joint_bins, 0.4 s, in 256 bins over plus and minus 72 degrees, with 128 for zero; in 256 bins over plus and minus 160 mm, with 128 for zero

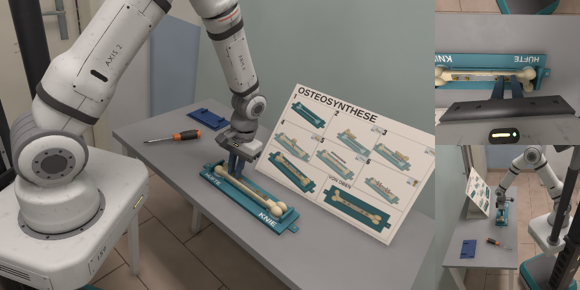R joints -47 31 120 0 29 160, 369 324 51, 0 -1 -100, -92 39 0, 14. Torso joints 544. Base. Camera 433 -363 596, -15 82 -56, 96 26 12

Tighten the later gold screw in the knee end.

130 126 128 129 130 98 33 128 128 128 128
